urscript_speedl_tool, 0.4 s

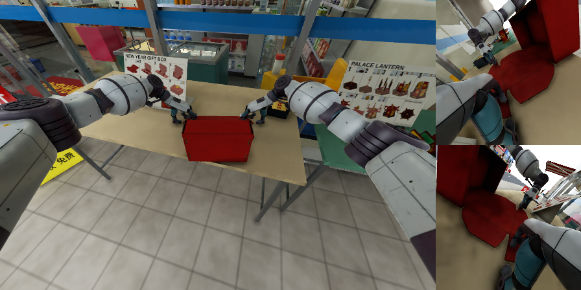R 195 543 663, -8 100 0, -100 -8 2, 29, tips 24 24 133, 25 92 135, 8 54 93. L -186 544 665, 9 100 -1, -100 9 1, 29, tips 25 -24 132, 24 -92 135, 9 -54 93. Base. Head 0 48. Camera 1344, 0 74 67, 100 0 0

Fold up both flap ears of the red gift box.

speedl(in_tool([0.000, 0.000, 0.002, 0.00, 0.00, 0.00]), a=5) # right
rq_move(193) # right
set_thumb([0.000, 0.000, 0.000]) # right
set_index([0.000, 0.000, 0.000]) # right
set_middle([0.000, 0.000, 0.000]) # right
speedl(in_tool([-0.002, 0.002, 0.002, 0.00, 0.00, 0.00]), a=5) # left
rq_move(192) # left
set_thumb([0.000, 0.000, 0.000]) # left
set_index([0.000, 0.000, 0.000]) # left
set_middle([0.000, 0.000, 0.000]) # left
set_base([0.000, 0.000, 0.000])
set_head([0.00, 0.00])
